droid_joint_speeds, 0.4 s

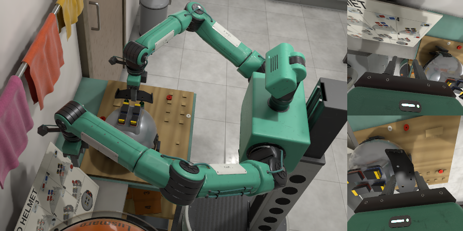R joints 113 22 -97 88 -68 93 -118, 596 -57 267, -1 1 -100, 5 -100 -1, 53. L joints 126 33 -124 65 -58 92 26, 705 317 312, 0 0 -100, 4 -100 0, 45. Torso joints 504. Base. Camera 388 966 1350, 3 -66 -75, -98 -15 10

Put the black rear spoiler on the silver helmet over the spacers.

[-0.01, 0.00, 0.00, 0.00, -0.01, -0.01, 0.00, 0.57, 0.00, 0.00, 0.00, 0.00, 0.00, 0.00, 0.00, 0.59, 0.000, 0.000, 0.000, 0.000]
